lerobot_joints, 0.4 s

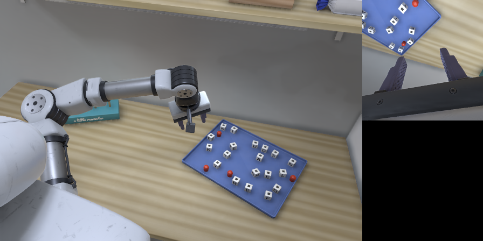R joints -48 109 71 112 85 91 76, 727 -89 244, 37 -1 -93, -56 80 -23, 59. Torso joints 570. Base. Camera 91 -289 867, 69 26 -68, 36 -93 2
{"j1.pos": -48.3, "j2.pos": 108.7, "j3.pos": 70.9, "j4.pos": 112.0, "j5.pos": 85.1, "j6.pos": 91.1, "j7.pos": 75.9, "grip.pos": 54, "t1.pos": 570.0, "forward.pos": 0.0, "left.pos": 0.0, "turn_left.pos": 0.0}

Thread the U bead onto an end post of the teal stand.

{"j1.pos": -38.5, "j2.pos": 107.6, "j3.pos": 79.9, "j4.pos": 104.7, "j5.pos": 91.0, "j6.pos": 86.5, "j7.pos": 39.9, "grip.pos": 26, "t1.pos": 570.0, "forward.pos": 0.0, "left.pos": 0.0, "turn_left.pos": 0.0}
